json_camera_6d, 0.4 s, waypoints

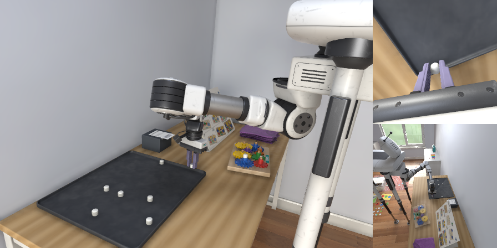R 24 171 1088, -5 95 31, -77 -24 59, 19. Base. Camera 553, 5 -95 -32
{"arm": {"position": [0.024, 0.171, 1.088], "rotation": [-0.635, 0.209, -0.744, -0.771, -0.238, 0.591], "gripper": 0.019}, "base": [0.000, 0.000, 0.000]}

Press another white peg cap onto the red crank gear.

{"arm": {"position": [0.025, 0.159, 1.084], "rotation": [-0.639, 0.206, -0.741, -0.767, -0.242, 0.595], "gripper": 0.000}, "base": [-0.001, 0.000, 0.000]}
